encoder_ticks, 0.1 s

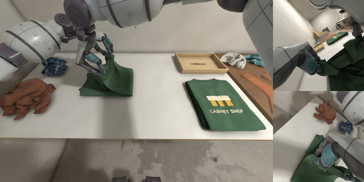R joints 142 9 -105 96 109 -63 -6, 615 197 164, 0 -39 -92, 3 92 -39, 2, tips 21 35 153, 30 58 153, 6 57 153. L joints 106 49 -69 79 135 -68 -70, 806 181 162, 0 -43 -90, -3 90 -43, 3, tips 21 -43 154, 30 -66 156, 5 -66 156. Torso joints 353. Base. Head 0 52. Camera 235 0 495, 62 0 -79, 0 -100 0
3663,2146,851,3135,3291,1336,1976,2,21,35,153,30,58,153,6,57,153,3259,2605,1261,2942,3587,1271,1254,3,21,-43,154,30,-66,156,5,-66,156,353,0,0,2048,2048,2640

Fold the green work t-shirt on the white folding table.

3653,2086,839,3088,3281,1326,1989,0,25,70,140,29,38,143,7,49,148,3227,2617,1278,2910,3621,1248,1202,0,25,-80,138,28,-40,144,7,-50,148,353,0,0,2048,2048,2639
